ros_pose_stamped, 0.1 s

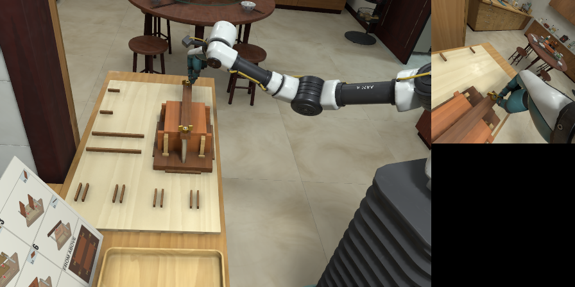R 492 -673 175, 13 0 -99, 14 -99 2, 0, tips 15 38 125, 17 52 126, 6 45 62, -10 43 56, -22 42 51. Base. Camera 795 362 777, -29 -72 -63, -95 30 10
pose: {position: {x: 0.4921, y: -0.6730, z: 0.1747}, orientation: {x: 0.995, y: 0.072, z: 0.067, w: 0.003}}
gripper: {position: 0.0000}
thumb: {thumb_x: 0.0155, thumb_y: 0.0375, thumb_z: 0.1245}
index: {index_x: 0.0167, index_y: 0.0521, index_z: 0.1258}
middle: {middle_x: 0.0064, middle_y: 0.0453, middle_z: 0.0623}
ring: {ring_x: -0.0099, ring_y: 0.0428, ring_z: 0.0557}
little: {little_x: -0.0218, little_y: 0.0415, little_z: 0.0508}
base: {forward: 0.0000, left: 0.0000, turn_left: 0.000}

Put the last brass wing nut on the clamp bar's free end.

pose: {position: {x: 0.4920, y: -0.6729, z: 0.1733}, orientation: {x: 0.995, y: 0.072, z: 0.068, w: 0.002}}
thumb: {thumb_x: 0.0155, thumb_y: 0.0335, thumb_z: 0.1245}
index: {index_x: 0.0157, index_y: 0.0542, index_z: 0.1268}
middle: {middle_x: 0.0064, middle_y: 0.0453, middle_z: 0.0622}
ring: {ring_x: -0.0100, ring_y: 0.0430, ring_z: 0.0553}
little: {little_x: -0.0213, little_y: 0.0411, little_z: 0.0512}
base: {forward: 0.0001, left: 0.0000, turn_left: 0.000}
